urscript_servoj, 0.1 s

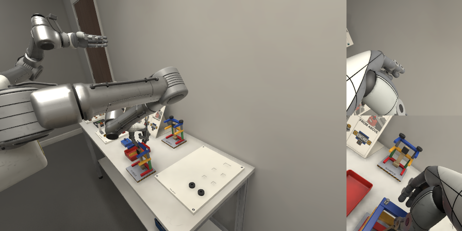R joints 82 37 -113 126 30 -83 138, 541 -51 166, 3 4 -100, 97 -23 2, 29, tips 15 28 134, 25 74 135, 4 73 135, -11 45 63. L joints 71 66 -20 131 -133 85 -31, 583 134 693, 66 -75 -11, -74 -67 12, 104, tips 9 10 133, 25 -112 135, 7 -113 135, -11 -113 131. Torso joints 899. Base. Camera 8 -705 684, 72 55 -42, 57 -81 -9
servoj([1.4334, 0.6521, -1.9639, 2.1904, 0.5209, -1.4412, 2.4022]) # right
rq_move(183) # right
set_thumb([0.015, 0.028, 0.134]) # right
set_index([0.025, 0.074, 0.135]) # right
set_middle([0.004, 0.073, 0.135]) # right
set_ring([-0.011, 0.045, 0.063]) # right
servoj([1.2468, 1.1445, -0.3493, 2.2832, -2.3178, 1.4856, -0.5453]) # left
rq_move(0) # left
set_thumb([0.009, 0.010, 0.133]) # left
set_index([0.025, -0.112, 0.135]) # left
set_middle([0.007, -0.113, 0.135]) # left
set_ring([-0.011, -0.113, 0.131]) # left
set_torso([0.899])
set_base([0.000, 0.000, 0.0000])

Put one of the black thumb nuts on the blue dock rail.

servoj([1.4929, 0.7126, -1.9570, 2.2601, 0.5592, -1.4341, 2.3861]) # right
rq_move(158) # right
set_thumb([0.014, 0.023, 0.134]) # right
set_index([0.026, 0.078, 0.135]) # right
set_middle([0.006, 0.078, 0.135]) # right
set_ring([-0.011, 0.044, 0.069]) # right
servoj([1.2497, 1.1439, -0.3493, 2.2828, -2.3167, 1.4878, -0.5455]) # left
